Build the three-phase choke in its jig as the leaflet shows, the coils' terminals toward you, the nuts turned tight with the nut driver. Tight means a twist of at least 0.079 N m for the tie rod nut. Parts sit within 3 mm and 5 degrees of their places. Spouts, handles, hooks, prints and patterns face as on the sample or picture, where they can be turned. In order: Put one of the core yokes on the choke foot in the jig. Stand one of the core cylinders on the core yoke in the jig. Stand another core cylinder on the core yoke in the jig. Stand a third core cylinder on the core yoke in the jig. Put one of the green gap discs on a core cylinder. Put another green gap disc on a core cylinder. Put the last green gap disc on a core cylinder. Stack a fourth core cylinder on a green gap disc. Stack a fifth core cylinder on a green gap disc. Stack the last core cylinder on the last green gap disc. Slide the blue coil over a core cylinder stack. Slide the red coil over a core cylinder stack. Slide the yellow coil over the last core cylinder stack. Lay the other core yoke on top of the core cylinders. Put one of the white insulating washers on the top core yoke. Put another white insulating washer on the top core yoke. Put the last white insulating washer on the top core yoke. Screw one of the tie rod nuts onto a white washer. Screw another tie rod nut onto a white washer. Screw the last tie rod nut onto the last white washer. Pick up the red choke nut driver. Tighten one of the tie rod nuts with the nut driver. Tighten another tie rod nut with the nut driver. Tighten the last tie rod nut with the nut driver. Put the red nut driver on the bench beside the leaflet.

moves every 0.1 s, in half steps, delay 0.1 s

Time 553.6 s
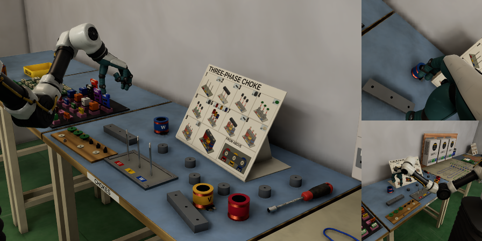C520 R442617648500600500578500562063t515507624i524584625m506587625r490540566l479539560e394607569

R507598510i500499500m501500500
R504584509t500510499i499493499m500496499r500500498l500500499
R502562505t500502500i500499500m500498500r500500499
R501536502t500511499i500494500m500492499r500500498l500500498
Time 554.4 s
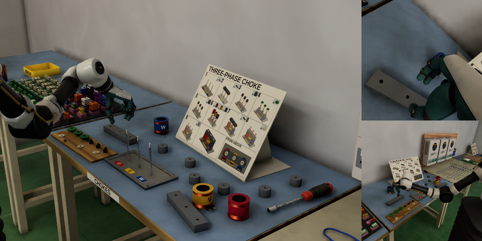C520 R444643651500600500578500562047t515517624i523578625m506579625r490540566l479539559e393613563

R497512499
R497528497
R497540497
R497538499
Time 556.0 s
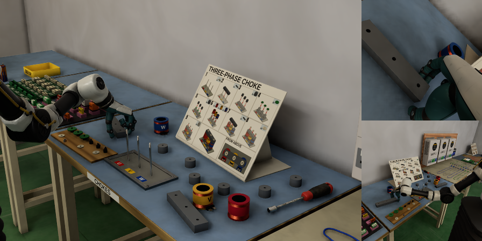C520 R443657650500600500579500562050t515514624i524580626m506579625r490540566l479539560e392614561

hold
R497480499
R497464499i500499499
R497456499
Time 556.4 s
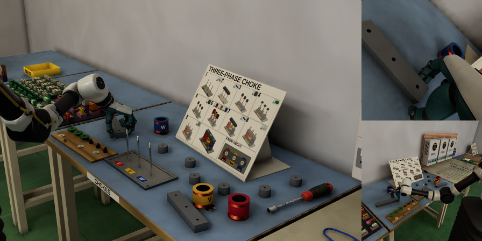C520 R443656650500600500579500562049t515514624i523577626m506580625r490540566l479539560e392614561

R497462499i500501499
R499474498i500503500
hold
hold
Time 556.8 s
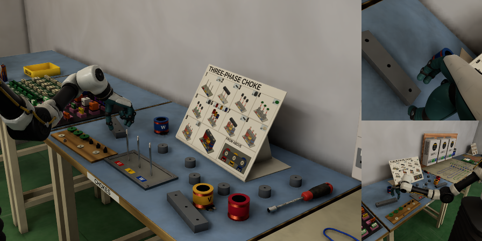C520 R443649650500600500579500562049t515514624i523578625m506580625r490540566l479539560e392613562

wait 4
R499496498
hold
hold
hold
R496480502
R495462504500502500500
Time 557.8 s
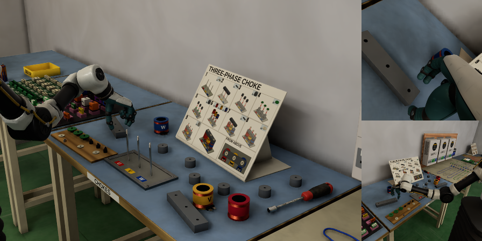C520 R444649650500600500579500562050t515514624i523579625m506580625r490540566l479539560e393613562

R495436509500504500500
R493420510500506500500
R492408512500506500500
R491402513500506500500
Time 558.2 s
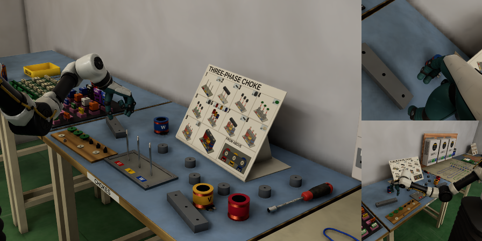C520 R443638652500600500580500560050t515514624i523579625m506580625r490540566l479539560e393610566

R493406514499506498500
R494416511499506498500
R495434509500506500500
R495454504
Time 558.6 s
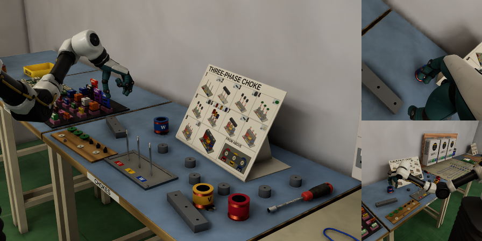C520 R442619655500600500583500556050t515514624i523579625m506580625r490540566l479539560e392602573

R496478502500502500500
hold
hold
hold
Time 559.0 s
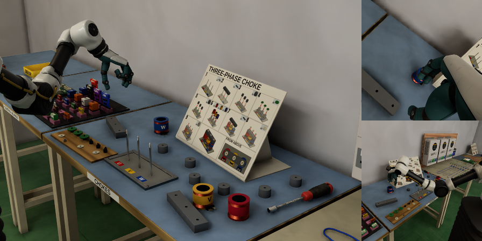C520 R442614656500600500584500554050t515514624i523579625m506580625r490540566l479539560e392599576

hold
hold
hold
R497496497
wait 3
R497502499
R497514499e501516502
R497532499e502536504
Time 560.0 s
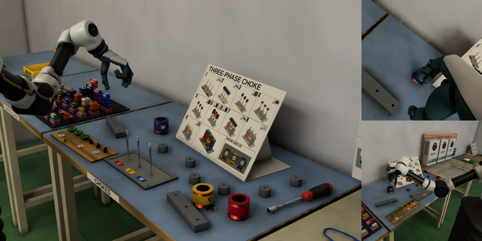C520 R442614656500600500584500554050t515514624i523579625m506580625r490540566l479539560e392600576

R497548499498500501500e502552504
R497554499e502556504
R497548499e502554504
R498542496e502552504
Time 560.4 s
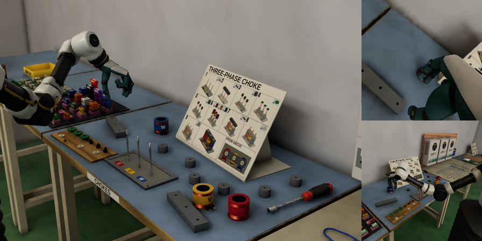C520 R442626656500600499584501554050t515514624i523579625m506580625r490540566l479539560e392612576

R497534499e502548505
R497536499e502548505
R497534499e502548505
R499530498e503548507
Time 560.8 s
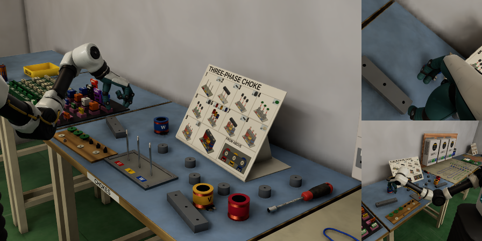C520 R442634656500600499584501554050t515514624i523579625m506580625r490540566l479539560e392620577

R499520498e505546511
R497506497
R497492497502500499500
hold
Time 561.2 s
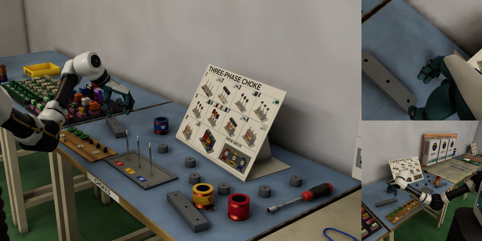C520 R442640656499600499584501554050t515514624i523579625m506580625r490540566l479539560e393629578

hold
hold
R494508516500508500500
R488516532500518500500
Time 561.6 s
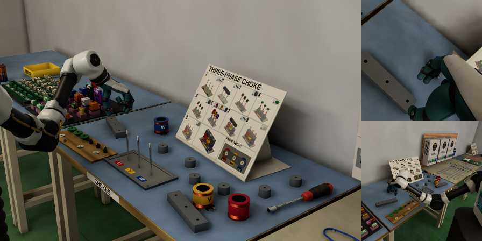C520 R442638656500600500584500554050t515514624i523579625m506580625r490540566l479539560e393629578

R480530547499524498500
R478538554499524498500
R481538544500520500500
R489526529502516499500
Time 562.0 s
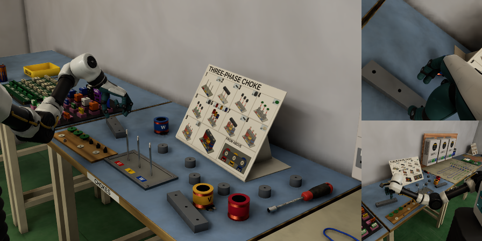C520 R438645665500600499591500541050t515514624i523579625m506580625r490540566l479539560e389622584

R492514512502510499500
hold
hold
hold
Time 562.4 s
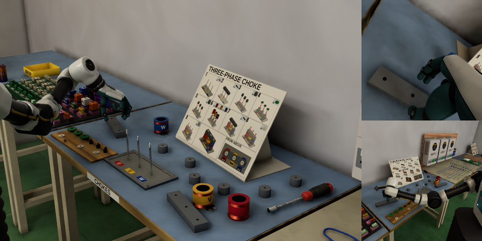C520 R437649669500600500594500534050t515514624i523579625m506580625r490540566l479539560e388619586

R499512498
R499526498
R498532496
R498526496
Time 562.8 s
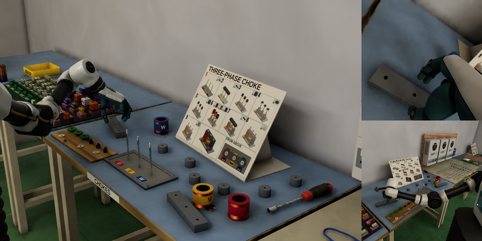C520 R437652669500600500594500534050t515514624i523579625m506580625r490540566l479539560e388620585

R499520498
R499512498
R497504499
R497500497
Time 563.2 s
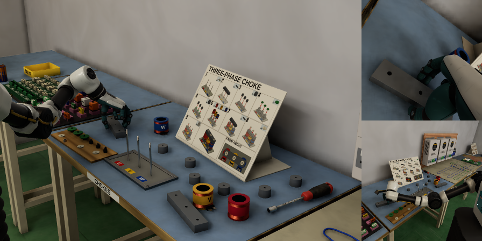C520 R437657669500600500594500534050t515514624i523579625m506580625r490540566l479539560e388621585

hold
hold
Rt500505500i500496500m500495500
hold
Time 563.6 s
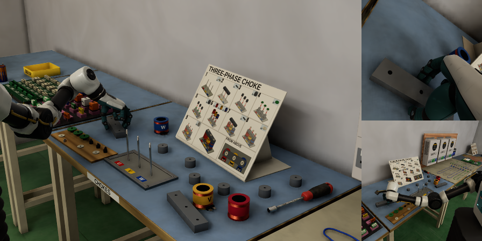C520 R437657669500600500594500534050t515514624i523579625m506580625r490540566l479539560e388621585

Rt500505500i500496500m500495500
Rt500504500i500496500m500495500
Rt500504500i500496500m500495500
Rm500495500
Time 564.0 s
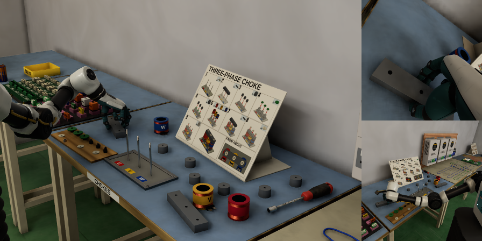C520 R437657669500600500594500534037t515520624i523573625m506572625r490540566l479539560e388621585

Rt500499500i500496501m500499500
hold
Rt500501500i500501500m500499499
Rt501514497i500495498m500492497r500500499l500500499
Rt502528492i499488496m499486495r500500497l500500497
Rt503536487i498482495m499482493l501500497
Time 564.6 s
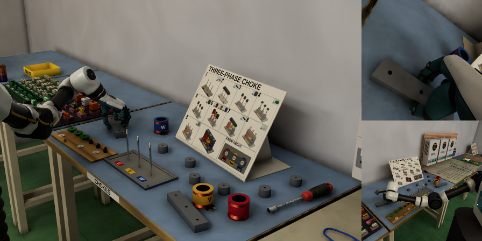C520 R437657669500600500594500534033t515522624i523570625m506570625r490540565l479539559e388621585

Rm499482493r500500497
Rm500481493r500500497l501501497
hold
Rr500500497l500500498
Rr500500497l500500498
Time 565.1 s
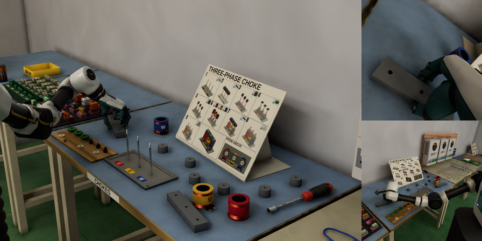C520 R437657669500600500594500534032t515523624i523570625m507570625r491540561l479540555e388621585

hold
Rm498482493r499501498l500501498
hold
hold
R499494498r500501499l500501499
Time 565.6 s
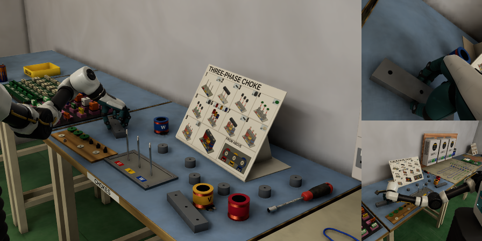C520 R437657669500600500594500534032t515523624i523570625m506570625r490541557l479541552e388621585

hold
R499494498500500500500
Rr500501499
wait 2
R499484498
R499474498
R499454498
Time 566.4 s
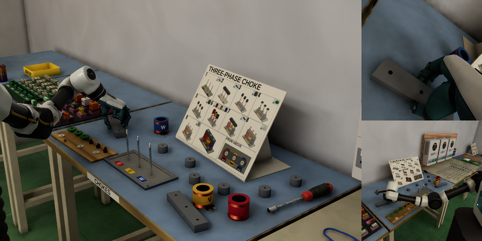C520 R437657669500600499594501534032t515523624i523570625m506570625r490542556l478541551e388621585

R500438491502498499500
R510430465500492500500
R524440436500486500500
R534454416500482500500
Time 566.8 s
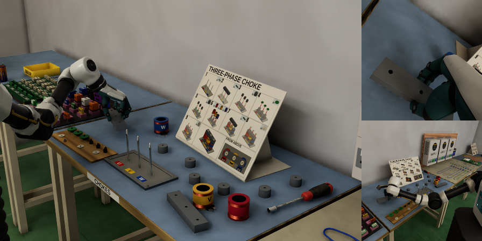C520 R440645662500600500592500539032t515523624i523570625m506570625r490542556l478541551e390625582

R537468406500482500500
R537474404500482500500
R536480405500482500500
R536488411500484500500
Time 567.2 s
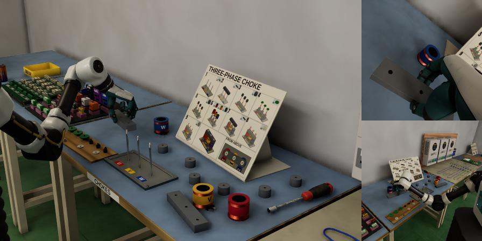C520 R447642645500600500587500549032t515523624i523570625m506570625r490542556l478541551e396634573

R532494420500484500500
R523498439500486500500
R512500459500490500500
R504498480
